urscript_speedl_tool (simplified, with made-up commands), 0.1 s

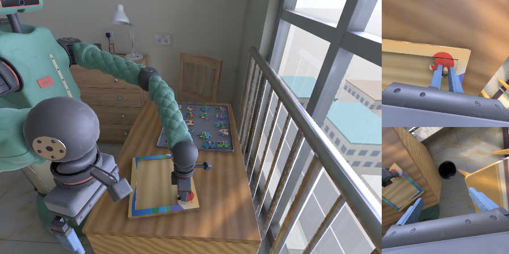R -169 377 237, 0 100 0, -26 0 -96, 110. L -13 671 520, 0 100 0, 5 0 -100, 16. Base. Camera 702, 1 56 83, 100 -2 0

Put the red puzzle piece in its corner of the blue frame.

right: speedl(in_tool([0.000, 0.000, 0.000, 0.00, 0.00, 0.00]), a=5)
right: rq_move(0)
left: speedl(in_tool([0.000, 0.000, 0.000, 0.00, 0.00, 0.00]), a=5)
left: rq_move(196)
set_base([0.000, 0.000, 0.00])
